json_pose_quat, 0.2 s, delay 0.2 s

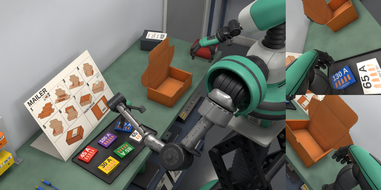R 422 -213 1023, 12 10 -99, 81 57 15, 71, tips 15 4 125, 21 90 126, 4 90 125, -13 90 122, -28 91 108. L 447 304 939, 7 5 -100, -52 86 0, 69, tips 15 -5 124, 21 -89 126, 4 -88 125, -13 -89 121, -28 -91 108. Base. Camera -399 1046 2043, 53 -54 -65, -72 -70 -1
{"right": {"position": [0.422, -0.213, 1.023], "rotation": [0.029, 0.459, 0.885, 0.071], "gripper": 0.071, "thumb": [0.015, 0.004, 0.125], "index": [0.021, 0.090, 0.126], "middle": [0.004, 0.090, 0.125], "ring": [-0.013, 0.090, 0.122], "little": [-0.028, 0.091, 0.108]}, "left": {"position": [0.447, 0.304, 0.939], "rotation": [0.042, -0.267, 0.963, 0.014], "gripper": 0.069, "thumb": [0.015, -0.005, 0.124], "index": [0.021, -0.089, 0.126], "middle": [0.004, -0.088, 0.125], "ring": [-0.013, -0.089, 0.121], "little": [-0.028, -0.091, 0.108]}, "base": [0.000, 0.000, 0.000]}

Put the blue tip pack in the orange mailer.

{"right": {"middle": [0.004, 0.090, 0.126], "little": [-0.028, 0.091, 0.109]}, "left": {"position": [0.448, 0.302, 0.903], "rotation": [0.046, -0.265, 0.963, 0.016], "gripper": 0.070, "thumb": [0.015, -0.004, 0.124], "index": [0.021, -0.089, 0.125], "middle": [0.004, -0.089, 0.125], "ring": [-0.013, -0.090, 0.121], "little": [-0.027, -0.091, 0.109]}}
